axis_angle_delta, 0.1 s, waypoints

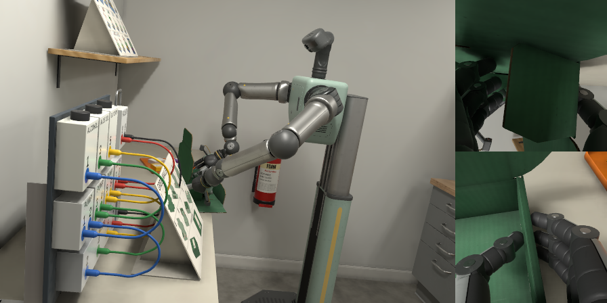R 556 -111 899, 75 4 -66, 11 -99 6, 8, tips 0 -16 143, 23 8 146, 0 9 146, -23 10 146. L 542 83 884, 30 -78 -55, 93 37 -2, 73, tips 0 49 145, 23 -47 146, 0 -42 147, -23 -42 147. Base. Camera 578 1816 1451, -9 -97 -21, -99 6 13

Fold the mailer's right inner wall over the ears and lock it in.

right position: 0.0 0.0 -0.9; rotation: 0.05 0.98 -0.18 0.7; gripper: 0.0; thumb: 0.0 0.3 -0.2; index: 0.0 -0.3 -0.1; middle: 0.0 -0.3 -0.1; ring: 0.0 -0.4 -0.2
left position: -0.2 0.0 -1.2; rotation: 0.63 -0.76 0.16 1.7; gripper: 7.1; thumb: 0.0 -0.2 0.0; index: 0.0 0.4 0.1; middle: 0.0 0.0 0.0; ring: 0.0 0.0 0.0
base: 0.0 0.0 0.0
